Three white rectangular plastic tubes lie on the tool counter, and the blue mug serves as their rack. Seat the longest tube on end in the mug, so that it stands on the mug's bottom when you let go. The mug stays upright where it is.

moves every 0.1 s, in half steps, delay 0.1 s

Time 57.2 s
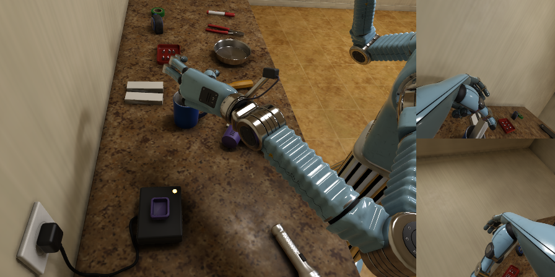C549 R567570473428518432431470565108t516523626i525655627m507655627r489656622l472656603e664640492 L502600389519535592596511476064t516451628i526371627m507370627r491437572l479439562e582605285

L507492494
hold
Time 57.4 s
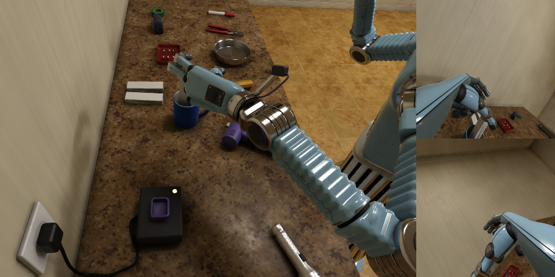C549 R567570473428518432431470565108t516523626i525655627m507655627r489656622l472656603e664640492 L504598388519535592596511475064t516451628i526371627m507370627r491437572l479439562e583606285

hold
hold
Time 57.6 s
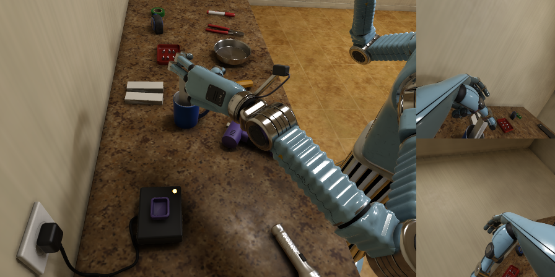C549 R567570473428518432431470566108t516523626i525655627m507655627r489656622l472656603e664640492 L504598388520535592596511475064t516451628i526371627m507370627r491437572l479439562e583606285

hold
hold
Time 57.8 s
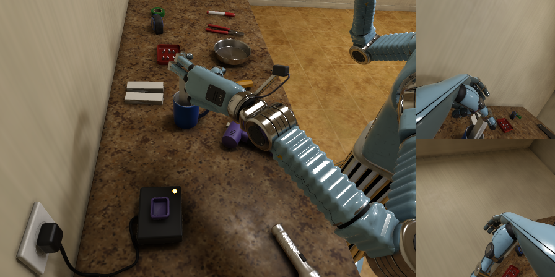C549 R567570473428518433431470566108t516523626i525655627m507655627r489656622l472656603e664639492 L504598388520535592596511475064t516451628i526371627m507370627r491437572l479439562e583606285

hold
hold
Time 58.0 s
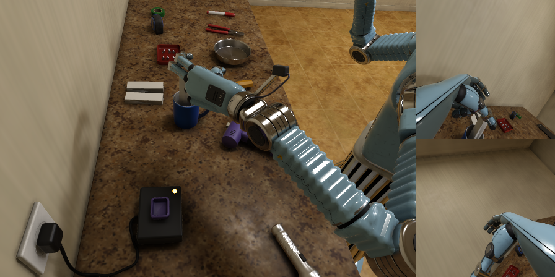C549 R567570473428518433431470566108t516523626i525655627m507655627r489656622l472656603e664639492 L504598388520535592596511475064t516451628i526371627m507370627r491437572l479439562e583606285

hold
hold
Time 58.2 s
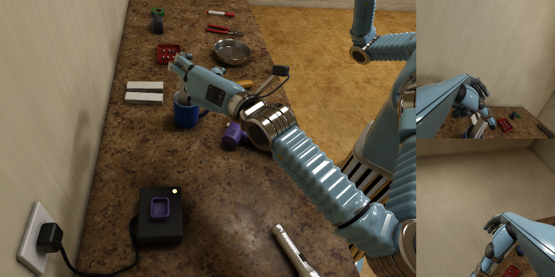C549 R567570473428518433431470566108t516523626i525655627m507655627r489656622l472656603e664639492 L504598388520535592596511475064t516451628i526371627m507370627r491437572l479439562e583606285

hold
